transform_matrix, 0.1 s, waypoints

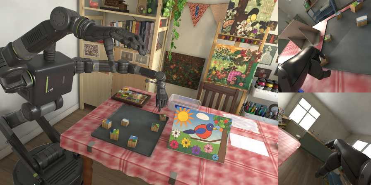R 748 -245 551, 63 8 -77, 76 15 64, 96, tips 15 -12 123, 21 106 124, 4 106 125, -13 107 122, -28 104 102. L 640 414 67, 0 0 -100, -64 77 0, 30, tips 15 -16 125, 15 -77 125, 7 -43 74, -10 -40 66, -21 -39 60. Base. Camera 1037 -724 702, -40 82 -41, 86 49 12
right matrix: -0.167 0.757 0.631 0.748 0.985 0.151 0.079 -0.245 -0.036 0.635 -0.771 0.551; gripper: 0.096; thumb: 0.015 -0.012 0.123; index: 0.021 0.106 0.124; middle: 0.004 0.106 0.125; ring: -0.013 0.107 0.122; little: -0.028 0.104 0.102
left matrix: -0.767 -0.641 0.005 0.640 -0.641 0.767 0.000 0.414 -0.004 -0.003 -1.000 0.067; gripper: 0.030; thumb: 0.015 -0.016 0.125; index: 0.015 -0.077 0.125; middle: 0.007 -0.043 0.074; ring: -0.010 -0.040 0.066; little: -0.021 -0.039 0.060
base: 0.000 0.000 0.000

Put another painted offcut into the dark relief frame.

right matrix: -0.167 0.758 0.631 0.749 0.985 0.153 0.077 -0.241 -0.038 0.635 -0.772 0.551
left matrix: -0.776 -0.631 -0.002 0.640 -0.631 0.776 0.000 0.416 0.001 0.001 -1.000 0.065; gripper: 0.029; thumb: 0.016 -0.016 0.125; index: 0.015 -0.078 0.125; middle: 0.007 -0.043 0.073; little: -0.021 -0.039 0.059
base: 0.003 0.021 -0.043
